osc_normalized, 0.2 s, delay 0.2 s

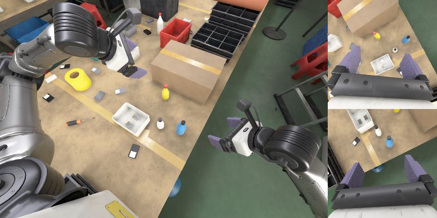R 431 -66 470, 15 59 -80, 95 -30 -4, 94. L 433 293 600, 63 -15 -77, -54 -79 -28, 92. Base. Camera 213 35 882, 38 25 -89, 55 -83 0

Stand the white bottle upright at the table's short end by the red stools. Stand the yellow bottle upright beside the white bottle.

[0.012, 0.194, -0.135, -0.037, 0.009, -0.022, -0.36, 0.191, 0.026, -0.206, -0.049, 0.055, 0.153, -0.36, 0.000, 0.000, 0.000]
